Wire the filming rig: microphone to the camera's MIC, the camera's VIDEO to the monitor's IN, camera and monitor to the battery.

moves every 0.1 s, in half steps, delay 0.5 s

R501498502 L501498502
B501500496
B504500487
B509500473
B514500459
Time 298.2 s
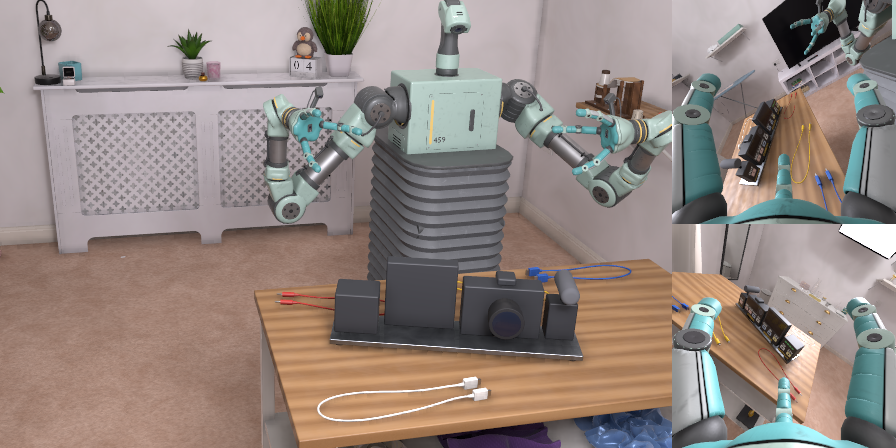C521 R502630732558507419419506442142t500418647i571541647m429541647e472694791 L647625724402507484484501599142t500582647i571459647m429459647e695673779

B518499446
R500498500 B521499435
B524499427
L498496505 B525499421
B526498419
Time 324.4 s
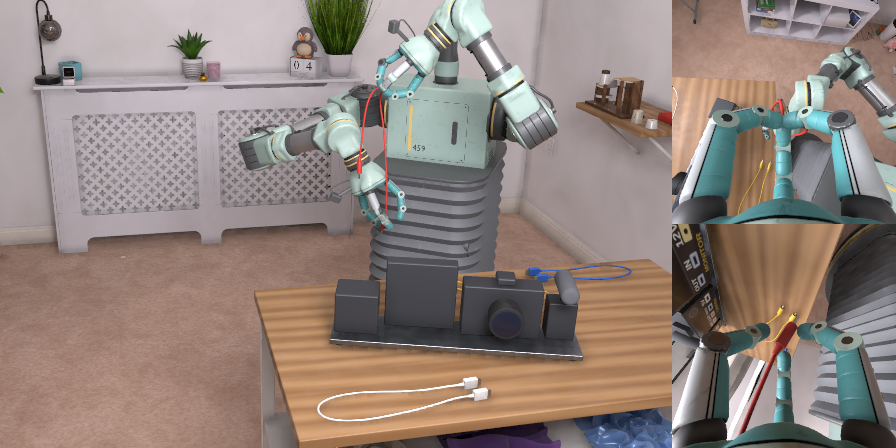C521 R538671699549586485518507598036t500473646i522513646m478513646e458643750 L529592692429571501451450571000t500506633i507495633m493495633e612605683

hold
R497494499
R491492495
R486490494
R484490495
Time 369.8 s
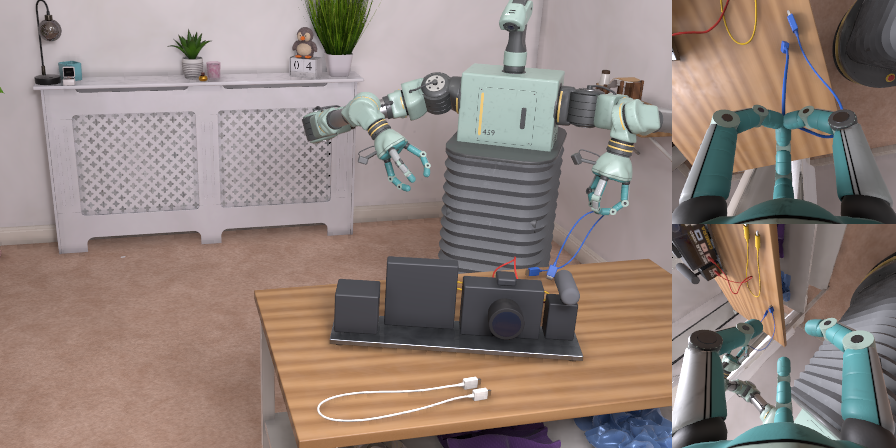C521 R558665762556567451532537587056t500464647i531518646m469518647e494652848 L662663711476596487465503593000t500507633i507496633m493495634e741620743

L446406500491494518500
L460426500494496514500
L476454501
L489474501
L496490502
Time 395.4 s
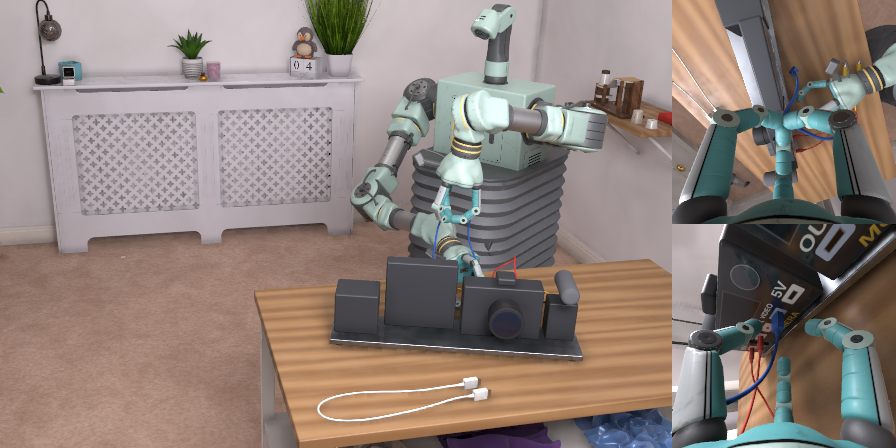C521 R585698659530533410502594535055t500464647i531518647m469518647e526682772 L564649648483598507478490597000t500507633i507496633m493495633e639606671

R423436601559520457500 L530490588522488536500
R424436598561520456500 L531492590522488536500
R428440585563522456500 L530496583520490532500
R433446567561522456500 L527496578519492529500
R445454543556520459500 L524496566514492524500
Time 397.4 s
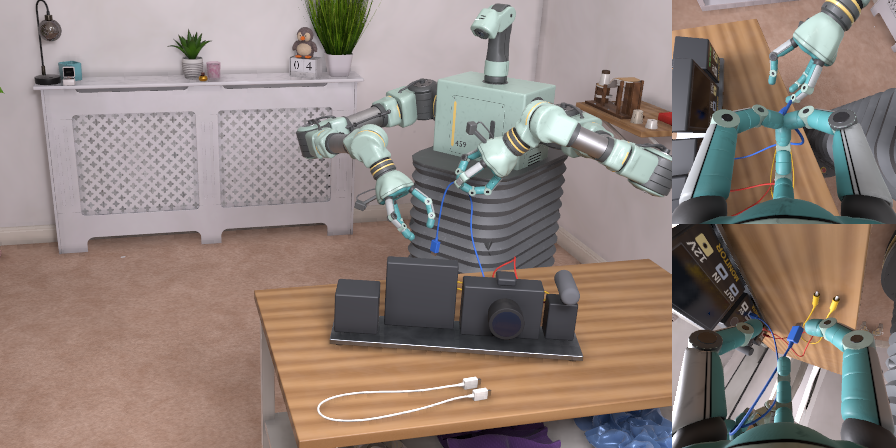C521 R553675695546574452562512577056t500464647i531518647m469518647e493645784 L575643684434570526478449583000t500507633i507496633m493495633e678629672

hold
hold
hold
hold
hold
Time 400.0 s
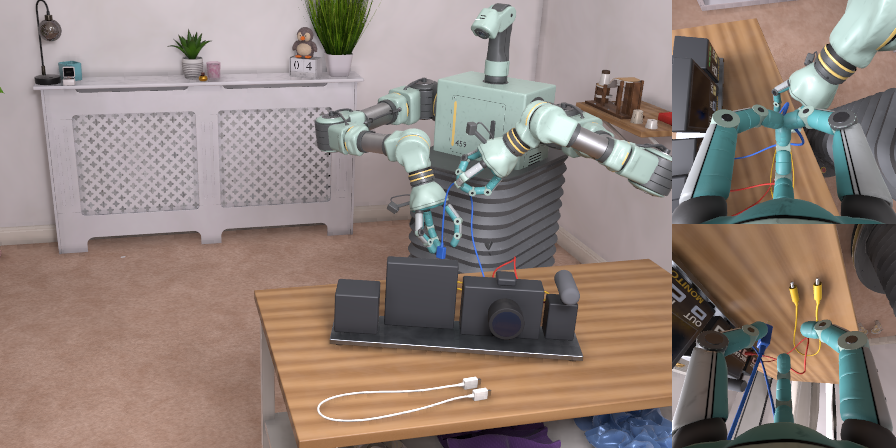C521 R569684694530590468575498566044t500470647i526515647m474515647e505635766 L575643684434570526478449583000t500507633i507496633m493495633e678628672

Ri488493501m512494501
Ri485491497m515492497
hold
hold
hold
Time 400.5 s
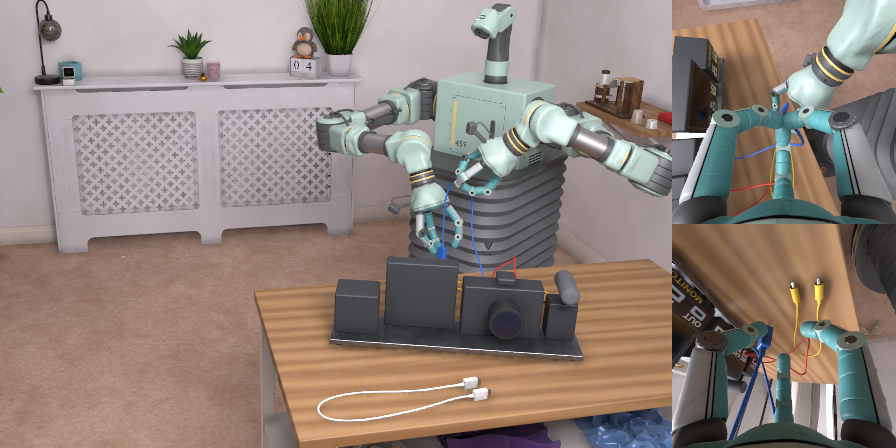C521 R569684694530590468575498566040t500467647i523513648m478513648e505635766 L575643684434570526478449584000t500507633i507496633m493495633e678628672

hold
Ri498500499
hold
hold
hold
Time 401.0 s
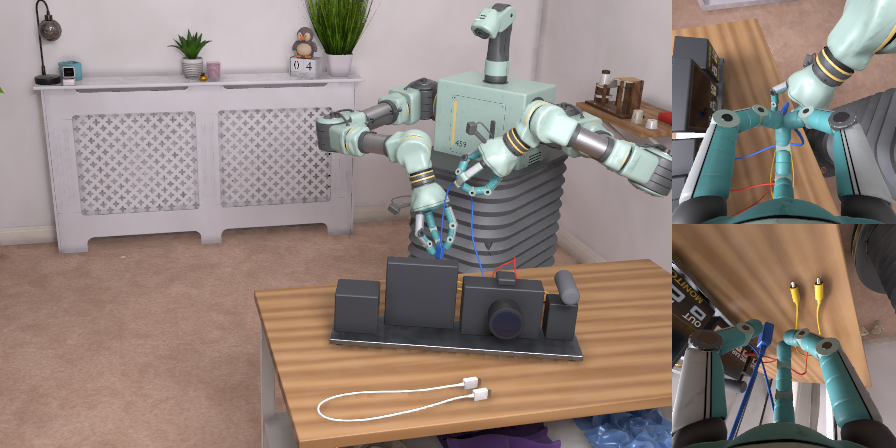C521 R569684694530590468575498566018t500464647i507503646m493504646e505635766 L575643684434570526478449583000t500507633i507496633m493495633e678628672

hold
R498498496492500502500
R500498491485500501500
R500498491485500501500
hold
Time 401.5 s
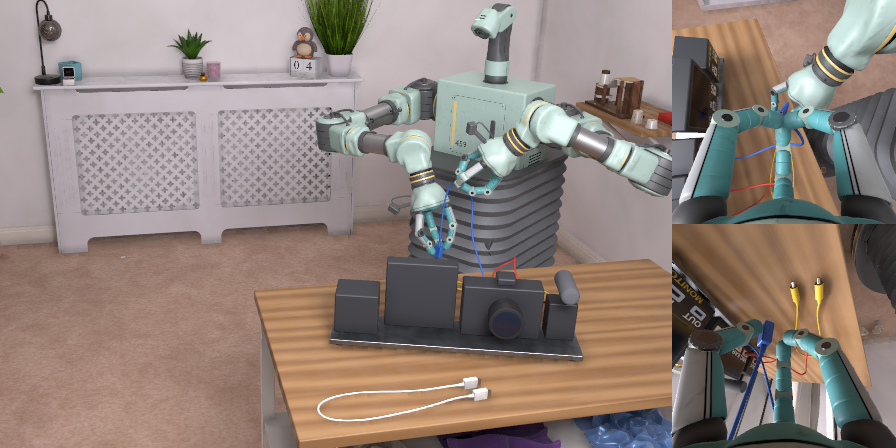C521 R569684694530590468575498566018t500464647i507503646m493504646e505635766 L575643684434570526478449583000t500507633i507496633m493495633e678628672

hold
hold
hold
Rt500505500i497499501m503498501
hold
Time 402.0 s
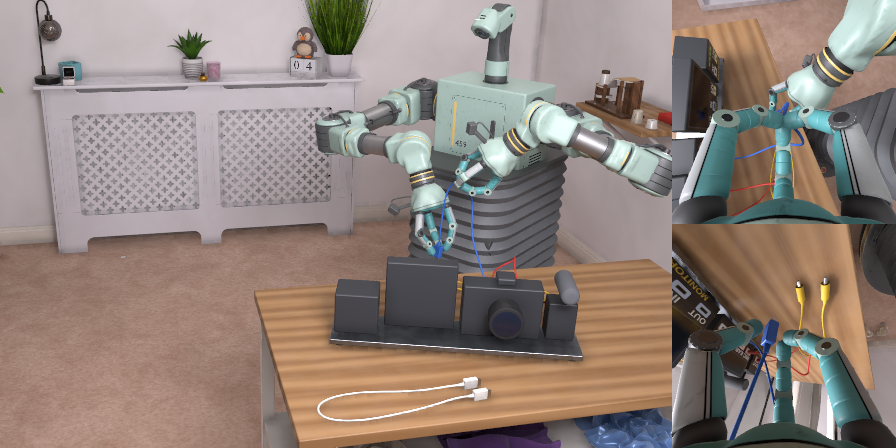C521 R569684692529588463575503566018t500464647i507503646m493504646e504637767 L575643684434570526478449583000t500507633i507496633m493495633e678628672

Rt500505500
Rt500506500i497499499m503499499
Rt500505500
Rt500506500
Rt500506500
Rt500506500
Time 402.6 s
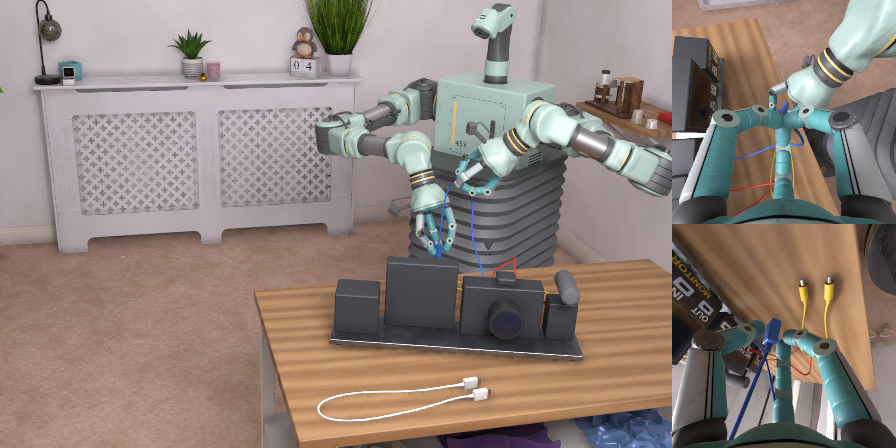C521 R569684692529588462575503566015t500468647i507503648m493503648e504637767 L575643684434570526478449583000t500507633i507496633m493495633e678628672

Rt500501500i495499498m505498498
Rt500514493i478489485m522488485
Rt500528484i464480466m536480466
Rt500536475i458477449m542477449
Rt500534477i458478450
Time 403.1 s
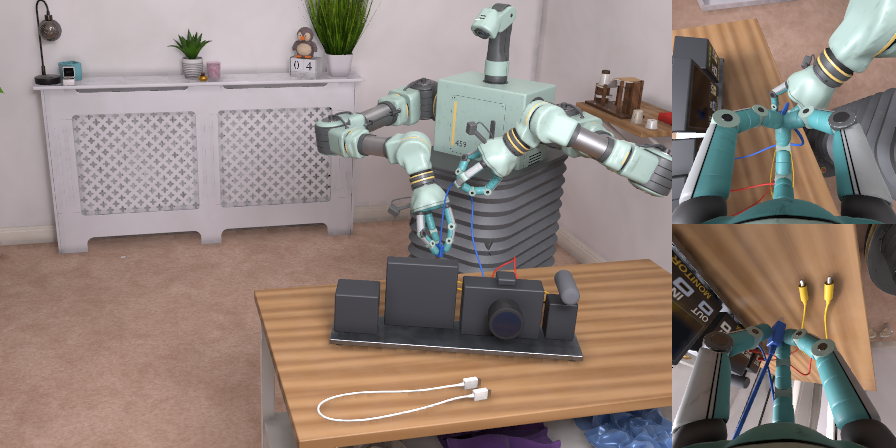C521 R569684692529588462575503566009t500477647i507503648m494503648e504637767 L575643684434570526478449583000t500507633i507496633m493495633e678628672

Rt500534477m542477450
Ri458477451
hold
hold
R498496501495502498500 L498498501t500485488i480511481m519512481
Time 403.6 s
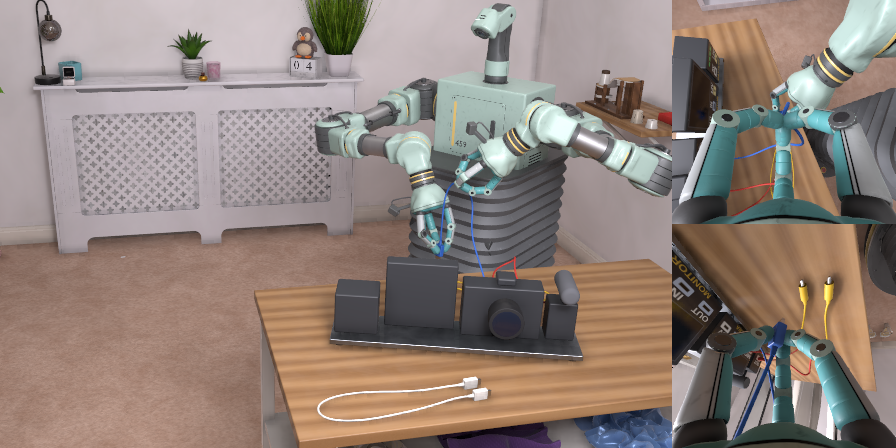C521 R569684692529588462575503566003t500480645i505501647m496501647e504637767 L575643684434570526478449584000t500507633i507496633m493495633e678628672

R496498497490502498500 L496502496t500494494i490506490m510506490
R493498495482502495500 L496504491t500505498i502499497m497499497
R491498491478502495500 L493508486t500509499i507496499m493497499
R490498489470502493500 L491510482t500509500i507495500m492496500
R488498486465502493500 L488510477499498498500t500505502i506496502m494497502
R488500486462502492500 L487512469496494493500t500501501i502499501m498499501
R486500485461502493500 L482512460491490487500
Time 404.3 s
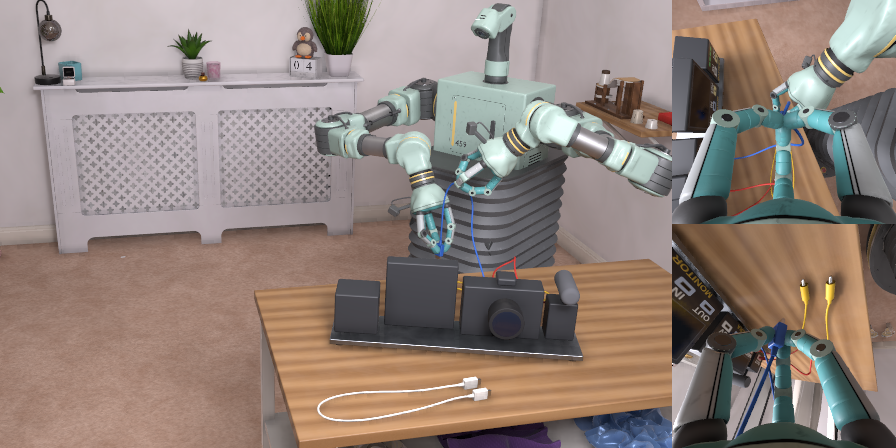C521 R568684692530586459576504565003t500480645i505501647m496501647e504639768 L574644683434570526478449583001t500508633i507496633m493495633e678629671

R485500483461500493500 L475512445486482476500
R484502481460500495500 L468514431480472465500
R484506477459496503500 L460516415473462455500
R483510475456492511500 L453520401468454449500
R480516470453486523500 L447524388463450447500
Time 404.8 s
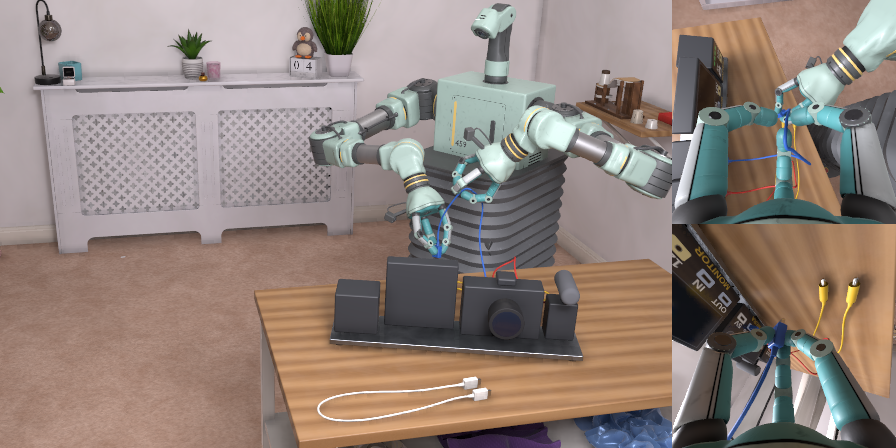C521 R567684688533575442577514562003t500480645i505501647m496501647e500650775 L572646678435572524476450583017t500517633i514492633m486492633e675629671

R477522462450480534500 L445528380458446447500
R474528457447476546500 L446532382458448452500
R472532453444474554500 L450532386459452458500
R472534452444472559500 L460532401463460467500
R472536452445472561500 L469532415469468473500
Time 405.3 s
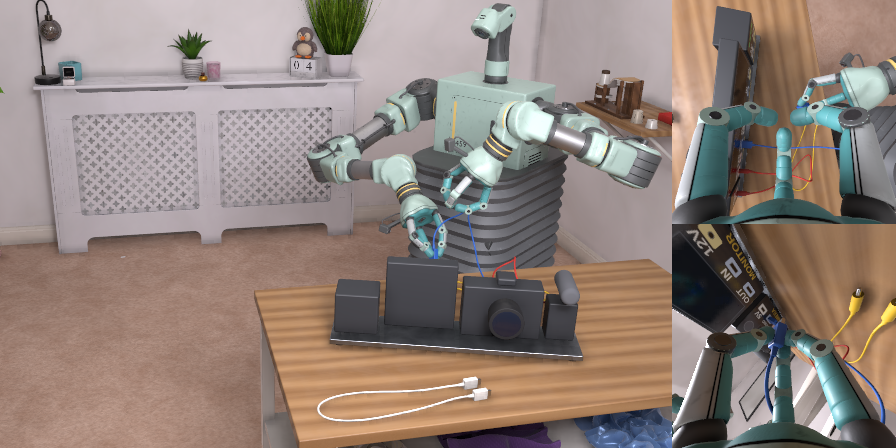C521 R564685683534557425575531558003t500480645i505501647m496501647e501664783 L566651662452588501449472581017t500516633i514492633m486492633e658619668

R472536452445472561500 L480532436477478480500
R472536453446472558500 L488530453485486487500
R477534453451474553500 L493528468490492494500
R481532456457478548500 L497528479
R487528460465482537500 L498526487496496497500
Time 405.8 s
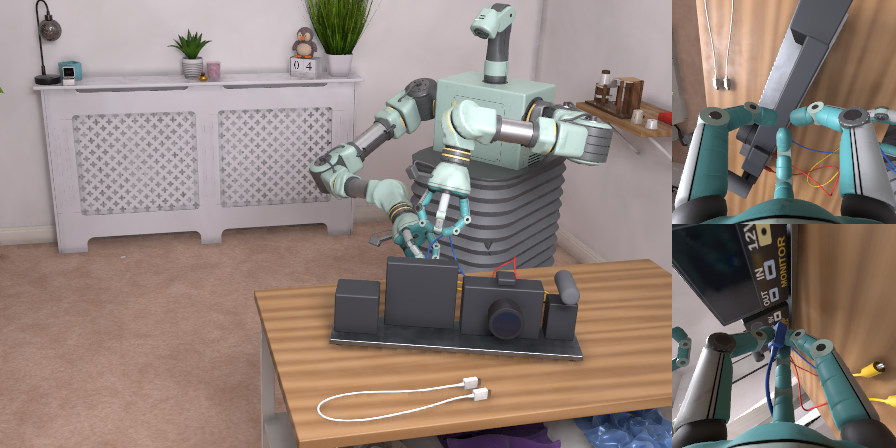C521 R558691674533539414550571550003t500480645i505501647m496501647e503670785 L557657639485593468423510563017t500516633i514492633m486492633e633611671

R489526465474486529500 L501522493
R495520471481490520500 L499516498
R497514479487494513500 L500512500
R499508489 L499506503
hold
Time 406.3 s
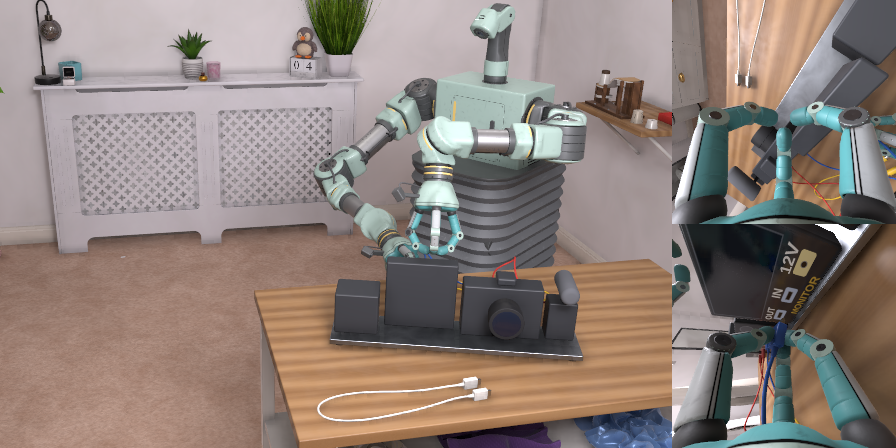C521 R553697664537522410511596527003t500480645i505501647m496501647e507672781 L555664630495591459419521555017t500516633i514492633m486492633e626613672

hold
R501496502500500500500
hold
hold
R497498490496500502500 L502498504t500495500i496502500m505502500
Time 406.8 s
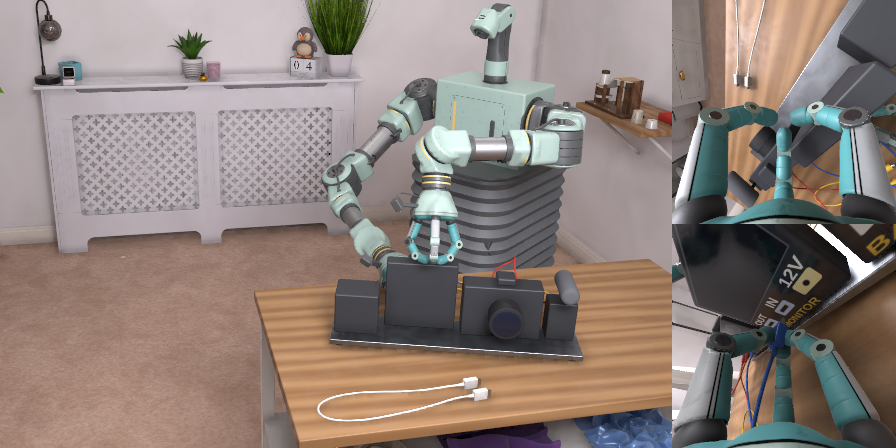C521 R552702658540516410498599517003t500480645i505501647m496501647e511674778 L555667629496591458418522554017t500516633i514492633m486492633e625615672

R497500479494500505500 L502500504
R497502475492500506500 Lt500495500i496502500m505503500
R497502479490500507500 L501502502t500495500i496503500m505503500
R499500485 L501502502t500495500i496503500m505503500
R499498489 L502502504t500495500i496503500m505503500
R503498492 L502502504t500496500i495502500
R506496495 Lt500497498i497502498m503502497
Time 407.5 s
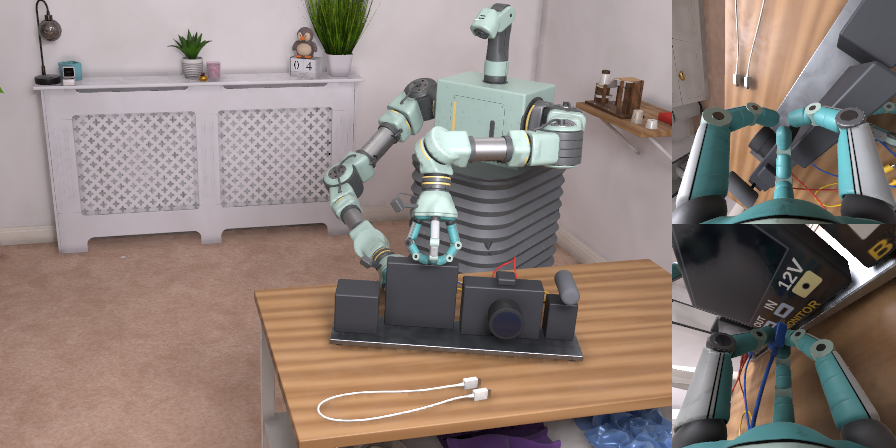C521 R552702656540515410496599515003t500480645i505501647m496501647e513674776 L555667629496591458418522554009t500512633i511493633m490494633e625615672

R507496496 L502502504t500496497i495502497m505503496
R510496497
R510496497 L501504502
R510496497
R504496498 L502502504
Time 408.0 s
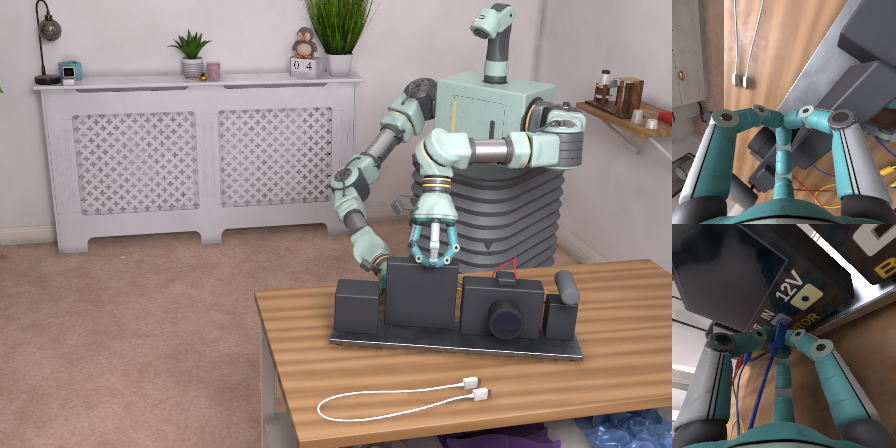C521 R552702653540513409494599511003t500480645i505501647m496501647e516675773 L555668629496591458418522554000t500507634i507496634m494496635e626615672

R499496498 L502502504
R496496497500498500500 L502502504
R496496496 L501502502
L501502502
L501500502
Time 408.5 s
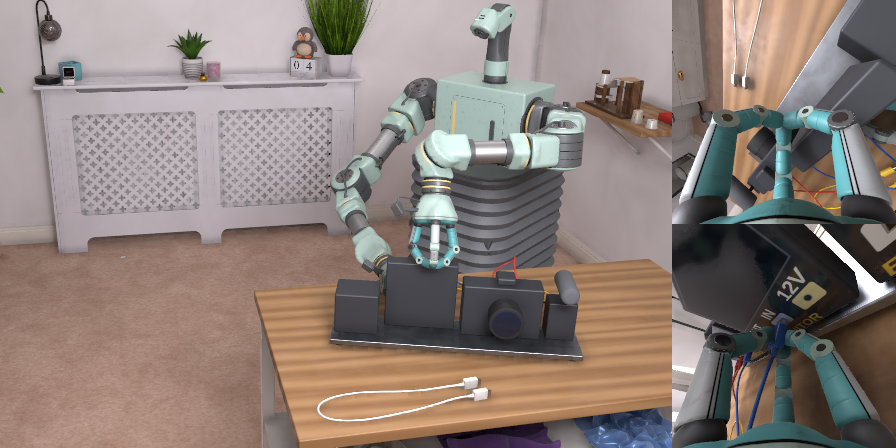C521 R552702653539513409494599511003t500480645i505501647m496501647e517675773 L555669629496591458418522554000t500507633i507496634m494496634e626616672

hold
hold
hold
hold
hold
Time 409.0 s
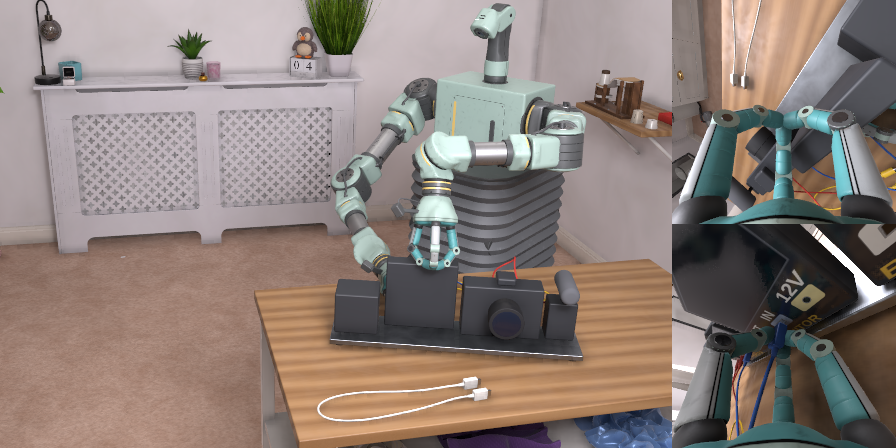C521 R552702652540512409494599511003t500481645i505501647m496501647e517674772 L555670629496591458418522554000t500507633i507496634m494496634e626616672

L500498500
Lt500497498i495503497
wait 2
L501506502
R500496496 L501518502
R499496494 L500530504
R499496489502500499500 L500536504
R499494485506500499500 L500532504
R500494478509500500500 L501532506t500492494i488507490m512508490
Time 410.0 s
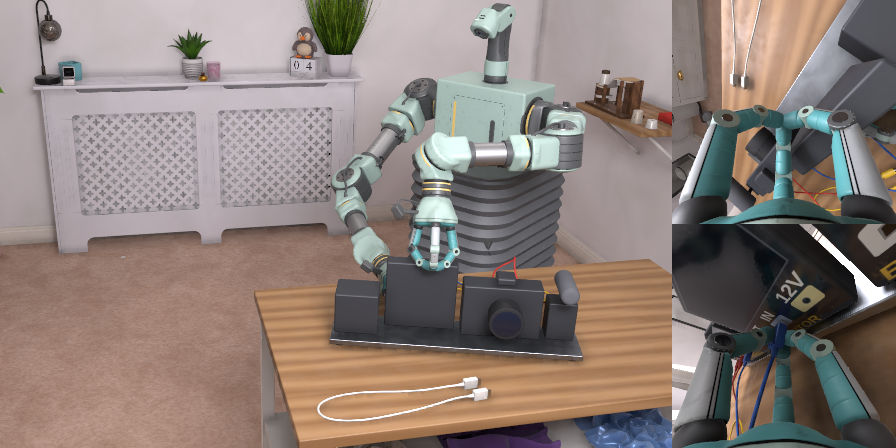C521 R552702652540512409494599511003t500481645i505501647m496501647e517674772 L555670629496591458418522554000t500507633i507496634m494496634e626617672

R497492472511502499500 Lt500487489i481511482m518512482
R497492472511502499500 Lt500484486i478513477m521515477
R498492479509502500500 Lt500485487i478513478
Rt500532479 L504530512i478513479
Lm519515479
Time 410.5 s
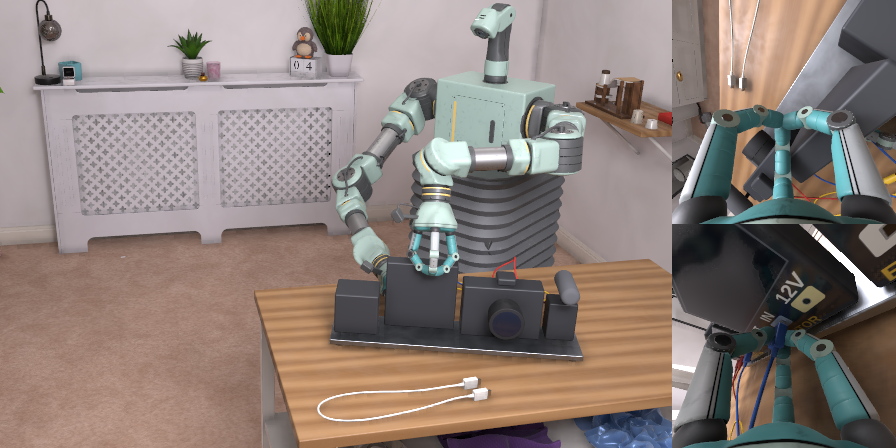C521 R552702651541513410494599512003t500481645i504502647m495502647e518672770 L555673628495590458418521553000t500506633i507496634m495494634e626619671

hold
hold
R499494489 L504520512
R500494496 L504510512
R500494504 L504498512
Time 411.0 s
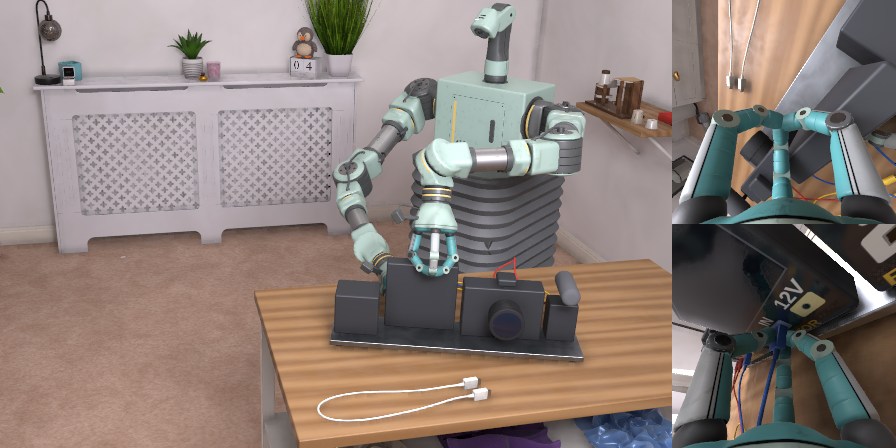C521 R552702650541518410494598517003t500482644i504502647m495503647e517668768 L554673628495591458418520553000t500504632i507496633m497494632e625619671

R502494508 L504484512
R501494511 L504474512e499490503
L503466510e499494503
R502494508 Le495494503
L502480504
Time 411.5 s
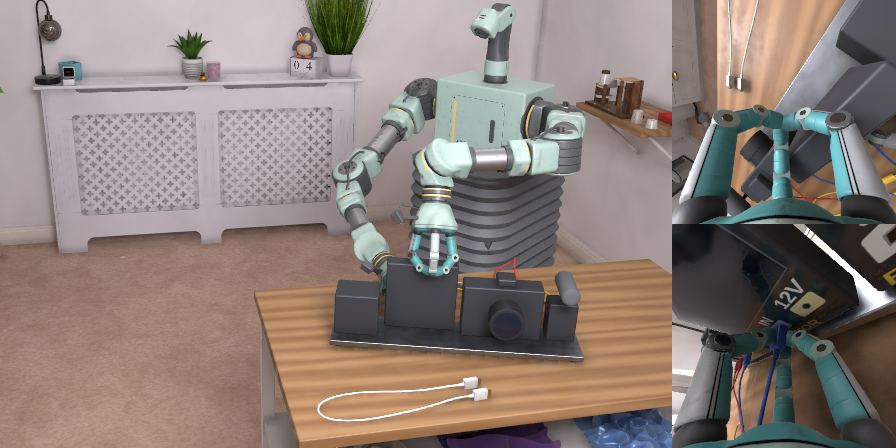C521 R552702650540518410494598518003t500482644i504502647m496502647e517669769 L555673628495591459418520553000t500504632i507496633m497494632e625619671

L500490504
hold
hold
Lt500487489i481511482m517514482
Lt500491492i485509487m513511487
